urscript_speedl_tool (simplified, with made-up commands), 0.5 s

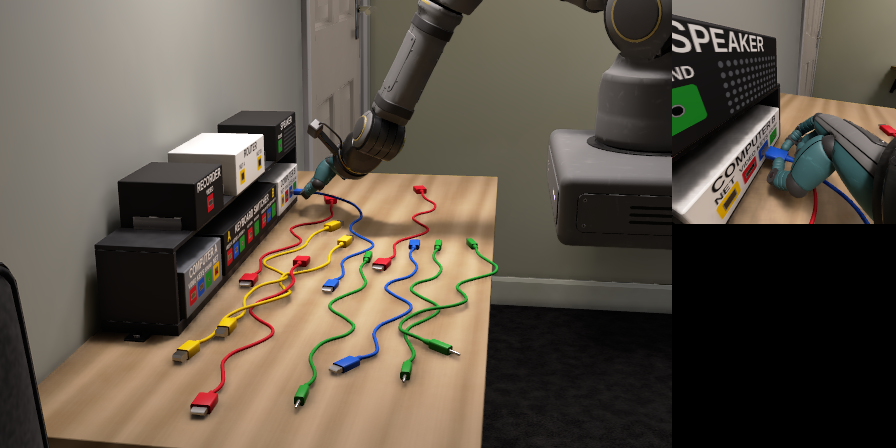R -57 375 1488, -68 71 14, 18 -3 98, 5, tips 15 26 90, 15 50 91, 5 38 53. Base. Camera 1165, 0 28 96, 100 1 0

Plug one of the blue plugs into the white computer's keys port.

speedl(in_tool([0.004, -0.001, 0.003, 0.00, 0.00, 0.00]), a=5)
rq_move(255)
set_thumb([0.000, 0.000, 0.000])
set_index([0.000, 0.000, 0.000])
set_middle([0.000, 0.000, 0.000])
set_base([0.000, 0.000, 0.000])
